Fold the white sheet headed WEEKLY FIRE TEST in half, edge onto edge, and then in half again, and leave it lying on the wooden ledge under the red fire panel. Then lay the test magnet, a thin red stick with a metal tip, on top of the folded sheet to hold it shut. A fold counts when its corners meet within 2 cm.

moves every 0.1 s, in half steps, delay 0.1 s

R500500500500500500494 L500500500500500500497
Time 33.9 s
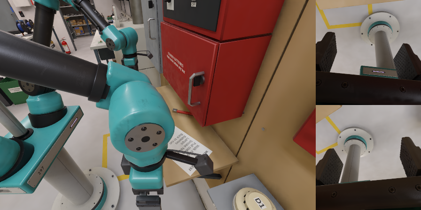C537 R492589285500600500497500400094 L464590429500600500498500400094

R494508506500498497500 L507506487500496500500
R484522515500494494489 L517516466500492500494
R474538528501488490500 L529528441501484499500
R464550538503484486486 L539536420500478497494
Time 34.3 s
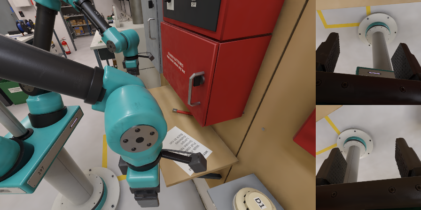C537 R490592287503600500501500400078 L467592424501600500502500400085

R457562545502482482500 L547544400500474497500
R455566548503480480486 L553548394500472497493
R455566548503480480500 L554550390503472497500
R459562544502482482494 L553550389501472496494
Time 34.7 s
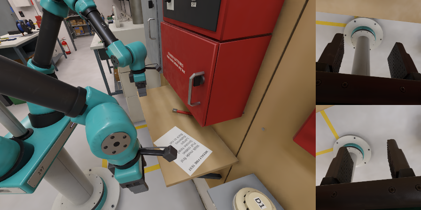C537 R481605297516599503515501401055 L477602403502600501522500402072

R466550537501484484500 L553550389500470497500
R474536528501488490500 L554550390500470497493
R486522517503492494500 L554550390500472497500
R494510506 L553550391501472496494
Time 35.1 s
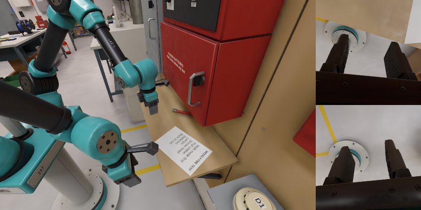C537 R474615304524597506525500403051 L488613378503600503543501410059

L554550390501470496500
L553548391500472497497
L549546413500478497500
L543548438500482497500
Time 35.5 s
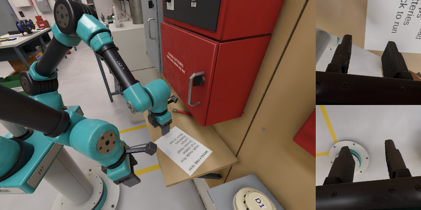C537 R473616305525597507526500403051 L499623355504600504561501420050

L536546468500490497500
R500500500 L530544490499496499500
L520530503
L508514503
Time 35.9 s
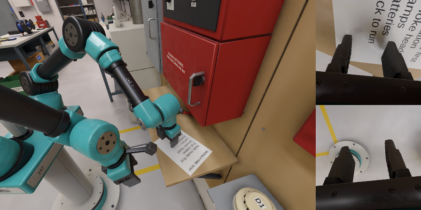C537 R474616305525597507526500403051 L506633349505600505566500425050

L501502501
hold
hold
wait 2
L501506501
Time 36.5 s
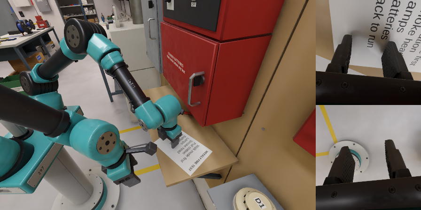C537 R473616305525597507526500403051 L507634349505600504566500425050

L500510500
L500512500
L500510500
L500512500
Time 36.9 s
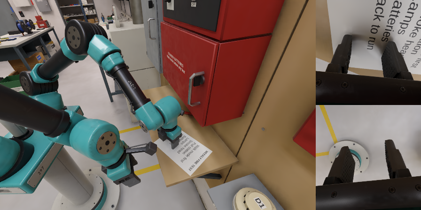C537 R473615305525597507526500403051 L507636349505600504566500425050

L500500500
hold
hold
hold
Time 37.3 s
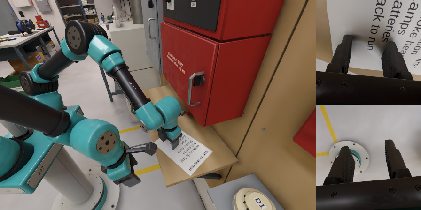C537 R473616305525597507526500403051 L507636349505600504566500425050

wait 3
L500502500
L496504504500502500500
L486506514499508501500
L473506527499516504500
L462506538499524504500
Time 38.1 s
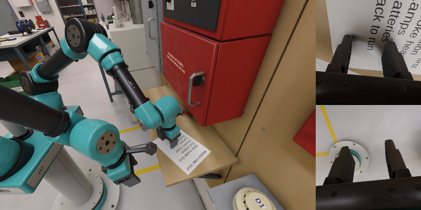C537 R473616305525597507526500403051 L505636351505600503563500422050

L452504545497530506500
L443504551499534507500
L442504552499536507500
L447504549499532504500
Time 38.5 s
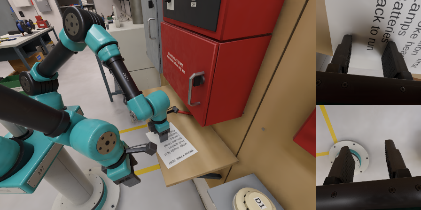C537 R473615305525597507526500403051 L495636361501600501544500410050

L455504542500526503500
L464504530501520501500
L477504520501514501500
hold
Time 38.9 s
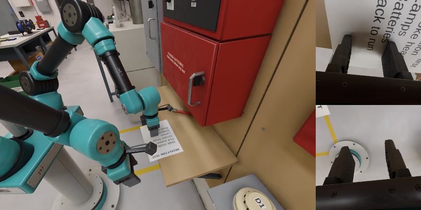C537 R473616305525597507526500403051 L486636369500600500527500404050

hold
L499504501
hold
R500502503501496499500 L500502500
R500506514506484494500 L500496500
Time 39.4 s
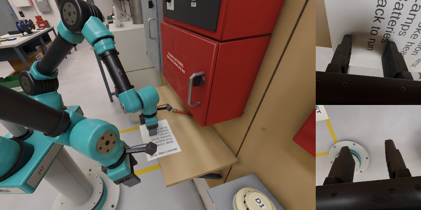C537 R473616305525597507526500404051 L485636369500600500525500403050

R500510525513468490497 L500490500
R498514535517456486500 L500482500
R497516542520450480497 L500478500500502500488
R496514541518454479500 L503474506500510500500
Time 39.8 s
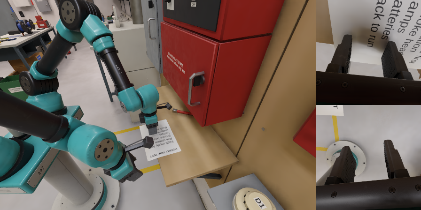C537 R473618311529593523550506414045 L485633369500600500525500403050

R497512537516462479500 L504474510501518499500
R497512537517466477497 L506474514501524499488
R497516545520466472500 L508480528503546500500
R495520552524468465500 L513484544504572499500
